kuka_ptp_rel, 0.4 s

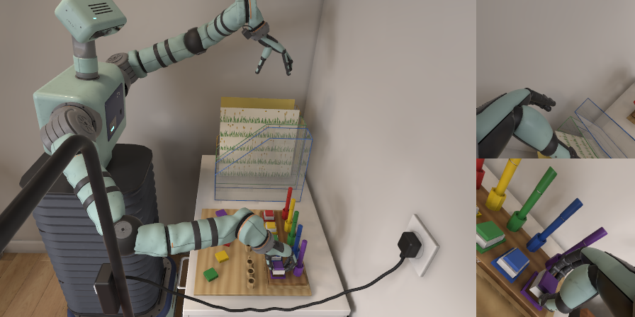R joints 40 52 -31 74 62 -59 37, 615 -375 58, 6 0 -100, 100 0 6, 28, tips 12 18 105, 20 57 106, 5 58 105. L joints 113 32 -55 59 106 -117 87, 601 36 490, 0 0 -100, -100 0 0, 81, tips 13 10 103, 18 -89 104, 3 -90 105. Torso joints 273. Camera 444 -965 799, 5 84 -54, 100 -3 5

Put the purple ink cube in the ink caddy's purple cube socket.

R: PTP_REL {A1 0.51, A2 -1.30, A3 -0.53, A4 -1.52, A5 -1.69, A6 -1.07, A7 2.46}
R: GRIP(13.0)
